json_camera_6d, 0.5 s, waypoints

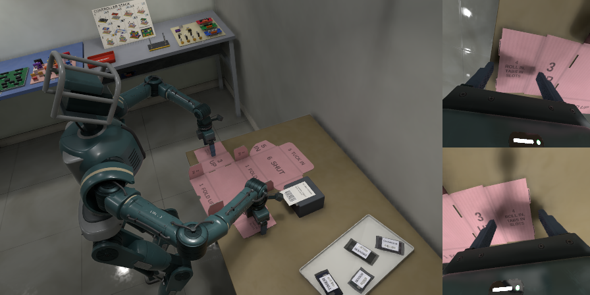R 137 282 1286, 9 69 72, 40 63 -66, 90. L -56 3 1624, 13 78 62, 38 54 -75, 90. Base. Camera 1113, -12 -73 -67
{"right": {"position": [0.137, 0.282, 1.286], "rotation": [0.910, -0.353, 0.217, 0.403, 0.635, -0.659], "gripper": 0.090}, "left": {"position": [-0.056, 0.003, 1.624], "rotation": [0.915, -0.334, 0.225, 0.381, 0.535, -0.754], "gripper": 0.090}, "base": [0.000, 0.000, 0.000]}

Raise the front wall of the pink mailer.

{"right": {"position": [0.137, 0.289, 1.297], "rotation": [0.910, -0.358, 0.211, 0.403, 0.634, -0.660], "gripper": 0.090}, "left": {"position": [-0.053, 0.012, 1.629], "rotation": [0.915, -0.337, 0.223, 0.381, 0.535, -0.754], "gripper": 0.090}, "base": [0.000, 0.000, 0.000]}
